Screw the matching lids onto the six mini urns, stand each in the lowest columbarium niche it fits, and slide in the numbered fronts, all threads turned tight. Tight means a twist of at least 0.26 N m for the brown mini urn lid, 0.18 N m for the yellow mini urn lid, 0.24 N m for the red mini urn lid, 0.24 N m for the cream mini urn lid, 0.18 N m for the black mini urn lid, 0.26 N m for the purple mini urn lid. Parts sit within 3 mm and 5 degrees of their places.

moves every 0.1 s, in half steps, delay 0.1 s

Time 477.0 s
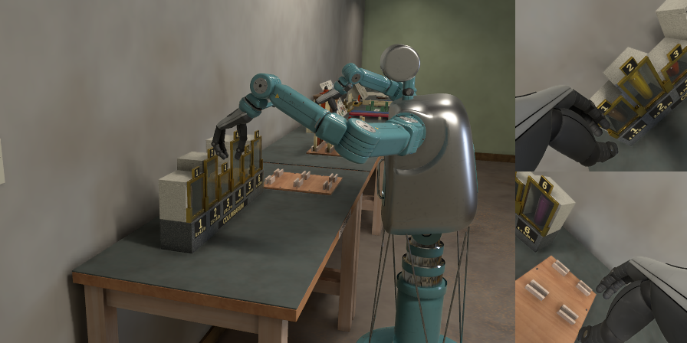C515 R573588810500600500406500533056t514511624i521582626m504582626e659561834 L486583621500600499595500467021t515471624i521435625m504435625e567566585

hold
hold
hold
hold
hold
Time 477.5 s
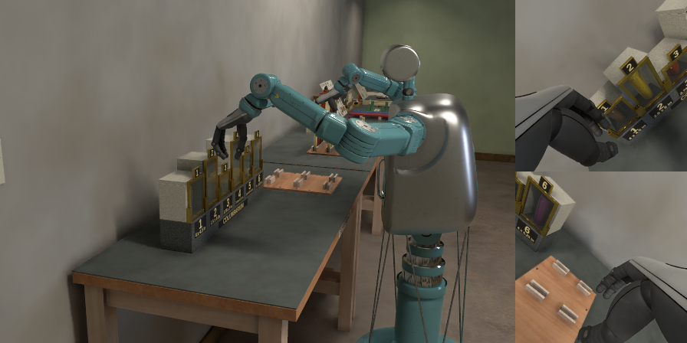C515 R573588810500600500406500533056t514511624i521582626m504582626e659561834 L486583621500600499595500467021t515471624i521435625m504435625e567566585

done
